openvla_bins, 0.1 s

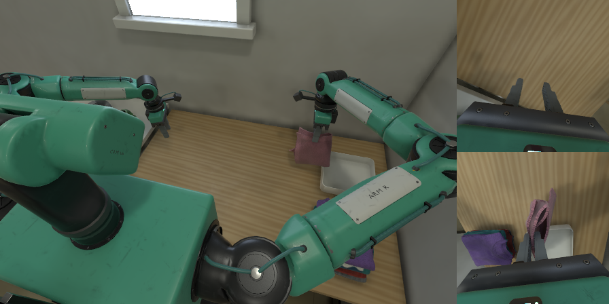R 314 -52 864, 0 76 65, 29 -63 72, 7. L -256 -88 997, 15 66 74, 5 74 -67, 38. Base. Camera 871, -5 -64 -77

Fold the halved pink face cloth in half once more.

115 126 134 131 129 127 10 128 128 128 128 128 128 89 128 128 128
